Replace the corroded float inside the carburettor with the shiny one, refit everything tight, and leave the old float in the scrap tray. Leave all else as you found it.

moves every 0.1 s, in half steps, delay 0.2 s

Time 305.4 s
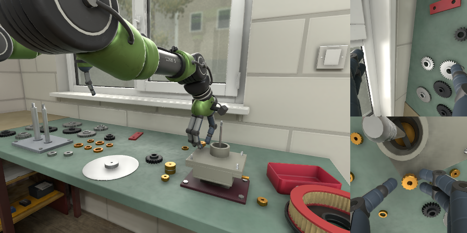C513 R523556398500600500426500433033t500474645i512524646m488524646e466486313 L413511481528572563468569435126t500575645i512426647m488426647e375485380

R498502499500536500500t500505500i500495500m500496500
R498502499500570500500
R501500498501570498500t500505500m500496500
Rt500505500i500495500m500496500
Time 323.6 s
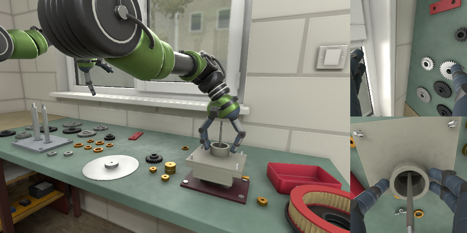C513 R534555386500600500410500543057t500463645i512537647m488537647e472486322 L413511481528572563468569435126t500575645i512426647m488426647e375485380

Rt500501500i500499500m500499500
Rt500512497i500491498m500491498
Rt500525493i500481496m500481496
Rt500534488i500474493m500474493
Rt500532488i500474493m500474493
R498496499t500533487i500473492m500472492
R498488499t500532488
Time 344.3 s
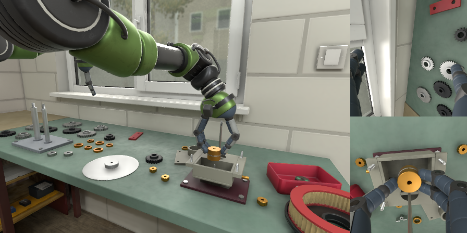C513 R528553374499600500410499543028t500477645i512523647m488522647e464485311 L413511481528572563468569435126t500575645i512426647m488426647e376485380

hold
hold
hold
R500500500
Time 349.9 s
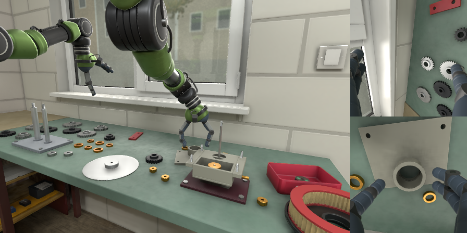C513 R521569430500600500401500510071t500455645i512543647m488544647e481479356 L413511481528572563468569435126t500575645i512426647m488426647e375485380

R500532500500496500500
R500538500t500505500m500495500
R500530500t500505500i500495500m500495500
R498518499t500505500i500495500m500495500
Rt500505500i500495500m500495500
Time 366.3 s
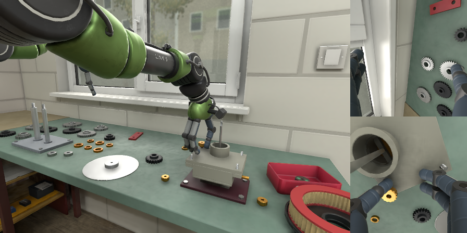C513 R519557388500600500426500433039t500468646i512524646m488524646e461484305 L413511481528572563468569435126t500575645i512426647m488426647e376485380

R485500549t500503500
R509500550
R533500536t500497501
R548500513t500494502
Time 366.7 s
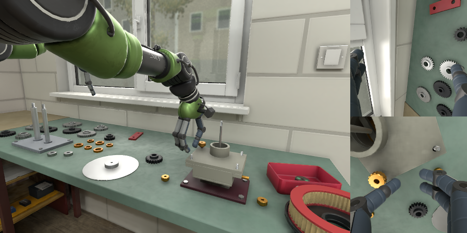C513 R513557394500600500426500433026t500481644i512524646m488524646e464485306 L413511481528572563468569435126t500575645i512426647m488426647e375485380

R551500487t500491502
R544500458t500491502
R522504439t500496501
R493502439t500502500
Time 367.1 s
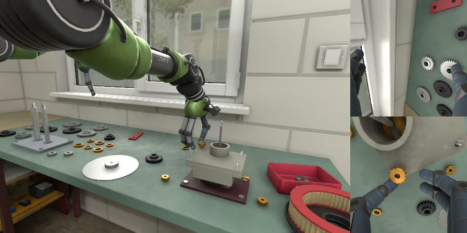C513 R519556397500600500427500432035t500472646i512524646m488524646e465485310 L412512482528572563468569435126t500575645i512426647m488426647e375485380

R467502457500502500500t500506499
R450500484t500508499
R449500513t500509499
R461500538t500507499
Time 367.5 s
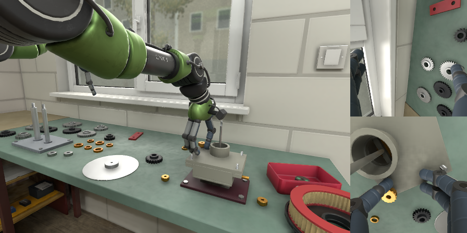C513 R518557387500600500426500433037t500471646i512524646m488524646e461484303 L414511481528572563468569435126t500575645i512426647m488426647e376485380

R485500551
R511500550
R533500535t500498500
R548498513t500495501
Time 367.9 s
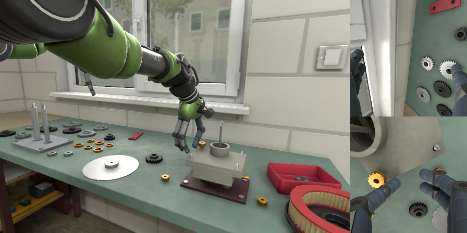C513 R513557394500600500426500433026t500481644i512524646m488524646e464485306 L413512481528572563468569435126t500575645i512426647m488426647e375485380

R555498500t500492502
R551498499t500491502
R540500497t500495501
R522498501
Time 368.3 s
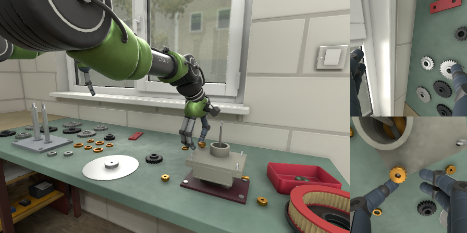C513 R520557397500600500426500432034t500473646i512524646m488524646e465485311 L412512482528572563468569435126t500575645i512426647m488426647e375485380

Rt500501500
hold
R499498502
hold
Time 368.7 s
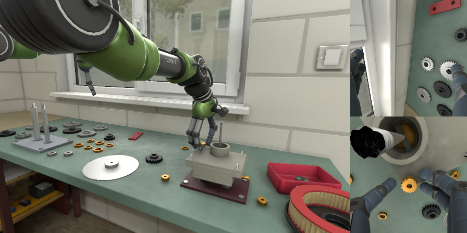C513 R523557397500600500426500433034t500473646i512524646m488524646e466486313 L413511481528572563468569435126t500575645i512426647m488426647e376485380

hold
hold
R490498490
R482498479
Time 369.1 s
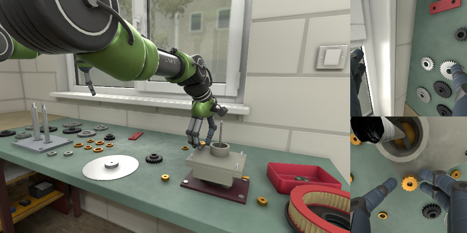C513 R523557398500600500426500433033t500474646i512524646m488524646e466486313 L413511481528572563468569435126t500575645i512426647m488426647e375485380

R485498464
R494498453
R487500449t500503499
R473502453t500506498
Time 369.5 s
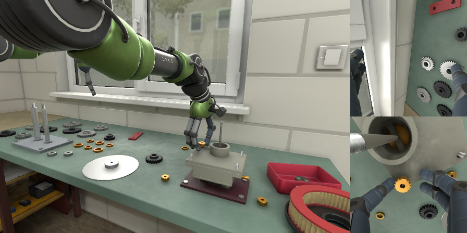C513 R521556394500600500426500433037t500470647i512524646m488524646e464485309 L413511481528572563468569435126t500575645i512426647m488426647e375485380

R456500471t500508498
R446500495t500510498
R454498525t500506499
R469500544
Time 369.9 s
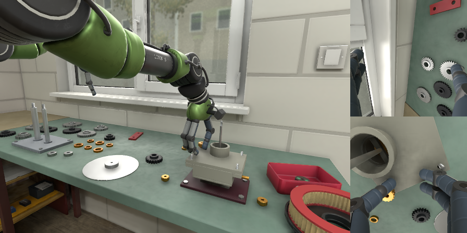C513 R518557388500600500426500433034t500473645i512524646m488524646e461484304 L413511481528572563468569435126t500575645i512426647m488426647e376485380

R498500549t500499500
R522500542t500497501
R541500520t500496501
R550500496t500494502
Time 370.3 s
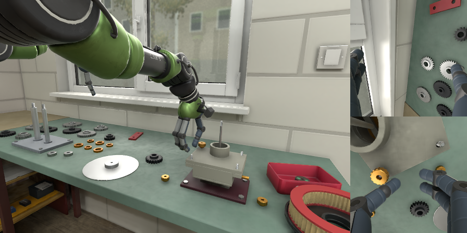C513 R513557395500600500426500433028t500480644i512524646m488524646e464484305 L413512481528572563468569435126t500575645i512426647m488426647e375485380

R544500470t500493502
R532502447
R504502438
R480502445t500505499
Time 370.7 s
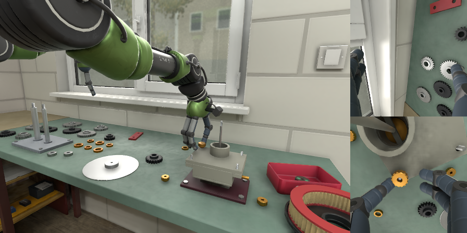C513 R520557396500600500426500432038t500469647i512524646m488524646e465485310 L413512482528572563468569435126t500575645i512426647m488426647e375485380

R458500468t500508498
R447500496t500509498
R454498525t500507498
R469498544t500505499
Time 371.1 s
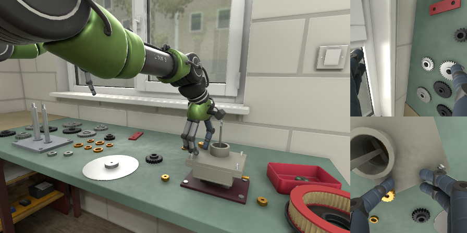C513 R517557388500600500426500433034t500473645i512524646m488524646e461484303 L414511481528572563468569435126t500575645i512426647m488426647e376485380

R498500549t500501500
R521500541t500499501
R541500520t500497501
R549500498t500494502
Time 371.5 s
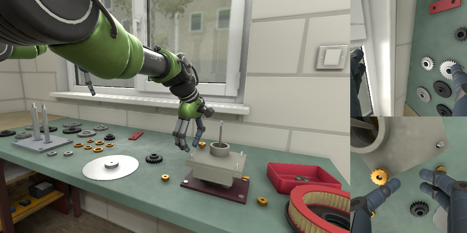C513 R514557395500600500426500433026t500481644i512524646m488524646e464485307 L413512482528572563468569435126t500575645i512426647m488426647e375485380

R546500471t500492502
R534502446t500493501
R505502437
R478502444t500504499
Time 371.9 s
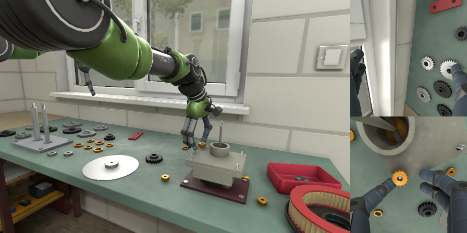C513 R521557395500600500426500432038t500469646i512524646m488524646e464485309 L413512482528572563468569435126t500575645i512426647m488426647e375485380

R458500468t500507499
R447500496t500509499
R454498525t500508499
R469498544
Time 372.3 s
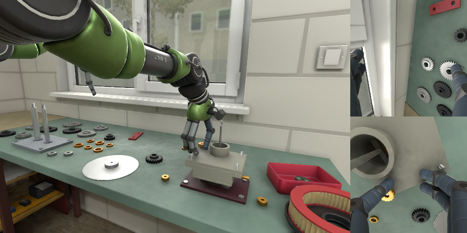C513 R518557388500600500426500433037t500471646i512524646m488524646e461484304 L414511481528572563468569435126t500575645i512426647m488426647e376485380

R496500548
R520500543
R534500533t500497501
R540500518t500494501
